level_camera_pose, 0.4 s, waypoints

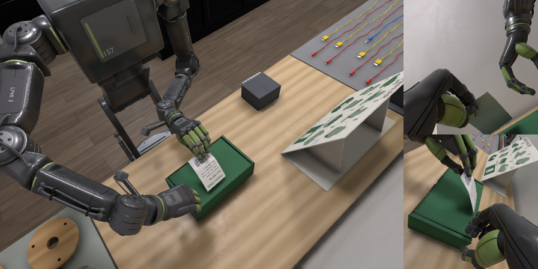R -129 676 250, -5 100 8, 83 -1 56, 25, tips 15 27 124, 21 67 125, 4 67 125, -12 68 122, -27 70 109. L -72 634 382, 53 46 -71, -25 89 39, 0, tips 15 -40 123, 18 -51 125, 5 -50 124, -12 -46 120, -27 -49 109. Base. Camera 807, -8 81 58, 99 10 0
R468669312495600508583499556025t500500500i500500500m500500500r500500500l500500500 L482659345553546429475589539000t500500500i500500500m500500500r500500500l500500500 B500500500

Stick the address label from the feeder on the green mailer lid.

R471670316495600508583500556025i500499500 L480666348553546429475589539000t502484493i502512495m500506497l500499500 B499500500
